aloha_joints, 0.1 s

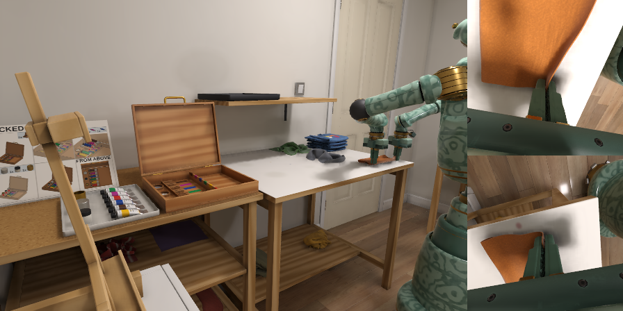R joints 82 31 -107 102 92 -81 9, 439 -127 14, 6 0 -100, -100 -2 -6, 3. L joints 77 24 -97 96 99 -93 15, 433 78 24, -2 0 -100, -100 -2 2, 3. Torso joints 333. Base. Camera -475 1419 397, 85 -47 -23, -49 -87 0
[1.340, 0.413, -1.692, 1.672, 1.720, -1.626, 0.254, 0.02, 1.437, 0.541, -1.863, 1.772, 1.597, -1.419, 0.161, 0.03, 0.333, 0.000, 0.000, 0.000]

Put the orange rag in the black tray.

[1.345, 0.430, -1.700, 1.727, 1.674, -1.622, 0.298, 0.05, 1.433, 0.539, -1.864, 1.765, 1.592, -1.416, 0.158, 0.04, 0.333, 0.000, 0.000, 0.000]
